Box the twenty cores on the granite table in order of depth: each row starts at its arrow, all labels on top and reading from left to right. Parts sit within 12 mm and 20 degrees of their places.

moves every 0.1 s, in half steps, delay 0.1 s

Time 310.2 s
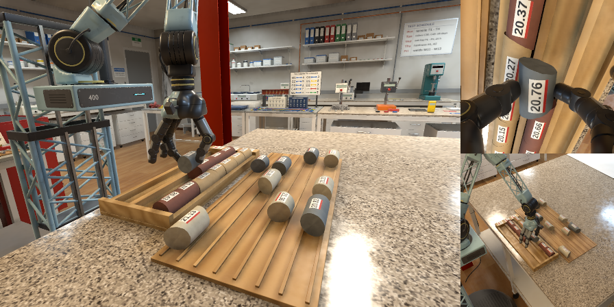C514 R469545423501600499406502533038t500468675i530596676m500530677r470595676e462384493

R473502522502514501500e496498517
R488500511502504501500
hold
hold
hold
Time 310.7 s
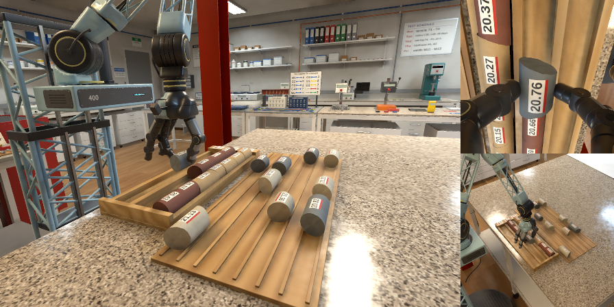C514 R465545427501600500410501543038t500468675i530596676m500530677r470595676e461383496

R505512504
R508528506500500503500
R507542511
R508544512500498503500
R505542512
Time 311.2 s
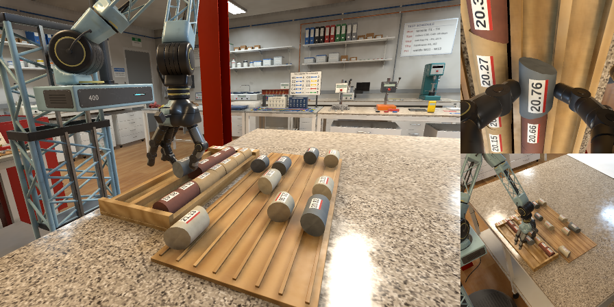C514 R466552429500600500410500543038t500468675i530596676m500530677r470595676e464387496

R507536511
R504526511
R502516507
R500508503
R500502500
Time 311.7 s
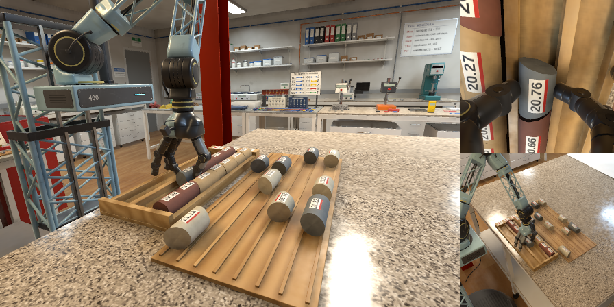C514 R467559431499600500409499542038t500468675i530596676m500530677r470595676e469393494

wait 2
R500502500t500514496m500479494
Rt500501500m500499500
R500492500t500499500m500501500
R500478500e488486514
R507456495e479476522
